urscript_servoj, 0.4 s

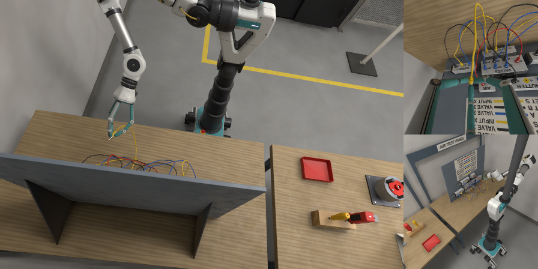R joints 1 111 -37 134 11 -43 48, 523 -482 1095, 72 -22 -66, 57 74 37, 13, tips 0 -11 200, 8 8 198, -14 8 200. Torso joints 465. Base. Camera 907 -191 1964, -45 7 -89, -10 99 13
servoj([0.0235, 1.9422, -0.6542, 2.3455, 0.1970, -0.7516, 0.8351])
rq_move(237)
set_thumb([0.000, -0.011, 0.200])
set_index([0.008, 0.008, 0.198])
set_middle([-0.014, 0.008, 0.200])
set_torso([0.465])
set_base([0.000, 0.000, 0.0000])

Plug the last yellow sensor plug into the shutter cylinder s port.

servoj([-0.3582, 1.8988, -0.1793, 2.3827, 0.2843, -0.7973, 0.7025])
rq_move(255)
set_thumb([0.000, -0.002, 0.197])
set_index([0.001, -0.005, 0.194])
set_middle([-0.013, 0.008, 0.200])
